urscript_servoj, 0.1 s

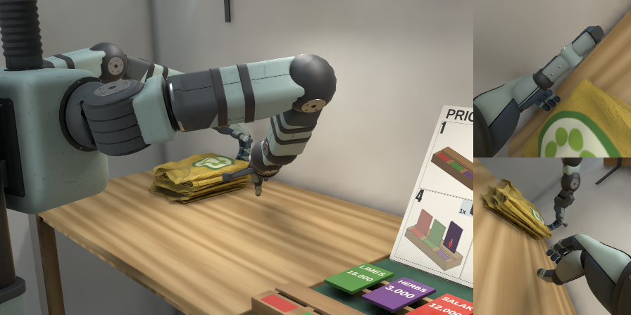R joints 106 50 40 112 -15 15 -87, 542 -120 60, 36 31 -88, 66 58 48, 28, tips 13 19 104, 18 60 105, 3 60 105, -10 60 102. L joints 106 -13 -4 44 -8 -27 6, 709 61 61, -4 1 -100, -97 24 4, 33, tips 103 -5 29, 18 -50 106, 4 -50 105, -10 -51 102. Torso joints 672. Base. Camera -589 -969 465, 76 61 -23, 61 -79 -5
servoj([1.8563, 0.8755, 0.6894, 1.9622, -0.2553, 0.2705, -1.5218]) # right
rq_move(165) # right
set_thumb([0.013, 0.019, 0.104]) # right
set_index([0.018, 0.060, 0.105]) # right
set_middle([0.003, 0.060, 0.105]) # right
set_ring([-0.010, 0.060, 0.102]) # right
servoj([1.8520, -0.2320, -0.0653, 0.7677, -0.1408, -0.4647, 0.1028]) # left
rq_move(152) # left
set_thumb([0.103, -0.005, 0.029]) # left
set_index([0.018, -0.050, 0.106]) # left
set_middle([0.004, -0.050, 0.105]) # left
set_ring([-0.010, -0.051, 0.102]) # left
set_torso([0.672])
set_base([0.000, 0.000, 0.0000])

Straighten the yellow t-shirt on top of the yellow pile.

rq_move(166) # right
set_thumb([0.012, 0.018, 0.104]) # right
set_index([0.018, 0.061, 0.104]) # right
set_middle([0.003, 0.059, 0.105]) # right
set_ring([-0.010, 0.061, 0.102]) # right
servoj([1.8329, -0.2320, -0.0677, 0.7611, -0.1373, -0.4526, 0.1003]) # left
set_thumb([0.103, -0.003, 0.028]) # left
set_ring([-0.011, -0.051, 0.102]) # left
